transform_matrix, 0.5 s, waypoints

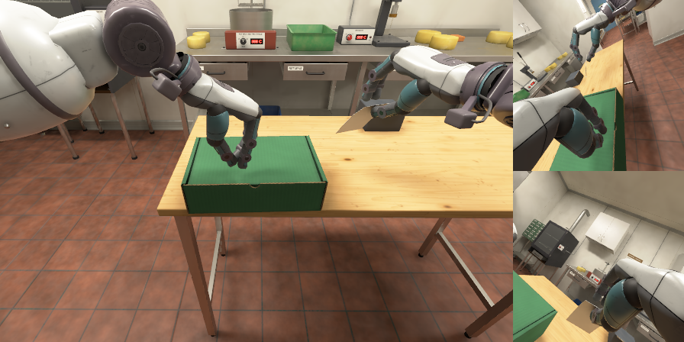R 756 -244 217, 61 22 -76, 72 26 65, 16, tips 21 39 153, 30 75 154, 6 75 154. L 668 39 137, 1 0 -100, -50 86 -1, 0, tips 18 -50 150, 33 -65 156, 4 -65 155. Base. Head 0 37. Camera 262 0 414, 80 0 -60, 0 -100 0
right matrix: -0.338 0.716 0.610 0.756 0.941 0.256 0.221 -0.244 0.002 0.649 -0.761 0.217; gripper: 0.016; thumb: 0.021 0.039 0.153; index: 0.030 0.075 0.154; middle: 0.006 0.075 0.154
left matrix: -0.864 -0.503 0.015 0.668 -0.503 0.864 -0.003 0.039 -0.011 -0.010 -1.000 0.137; gripper: 0.000; thumb: 0.018 -0.050 0.150; index: 0.033 -0.065 0.156; middle: 0.004 -0.065 0.155
base: 0.000 0.000 0.000
head: -0.001 0.650

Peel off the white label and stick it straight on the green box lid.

right matrix: -0.338 0.717 0.610 0.756 0.941 0.256 0.220 -0.244 0.001 0.649 -0.761 0.218; gripper: 0.015; thumb: 0.022 0.040 0.153; index: 0.030 0.074 0.155
left matrix: -0.865 -0.502 0.006 0.609 -0.502 0.865 -0.003 0.043 -0.004 -0.006 -1.000 0.109; thumb: 0.022 -0.070 0.143; index: 0.030 -0.050 0.149; middle: 0.006 -0.058 0.151
